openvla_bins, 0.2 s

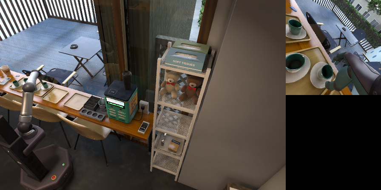R -1169 -159 2170, 0 73 68, -12 -68 72, 66, tips 15 6 124, 24 87 125, 6 87 125, -10 40 66, -21 39 59. Base. Camera 1474, 0 -73 -68

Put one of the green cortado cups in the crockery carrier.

127 140 141 128 128 128 176 128 128 128 128 128 128 128 128 128 128 128 128 128 128 128 128 128 128
